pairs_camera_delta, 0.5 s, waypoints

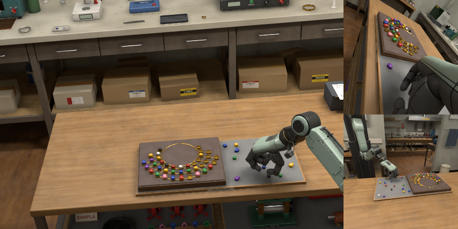R 317 198 1794, 7 83 55, -83 -26 49, 8, tips 22 37 128, 24 76 130, 8 52 90, -13 48 80. Camera 1216, -7 -83 -56

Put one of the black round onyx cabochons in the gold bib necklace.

position x=+17 y=+7 z=+5 rotation rx=+0.1 ry=+2.2 rz=+1.1 grip=-1 thumb thumb_x=+0 thumb_y=+0 thumb_z=+0 index index_x=+0 index_y=+0 index_z=+0 middle middle_x=+0 middle_y=+0 middle_z=+0 ring ring_x=+0 ring_y=+0 ring_z=+0
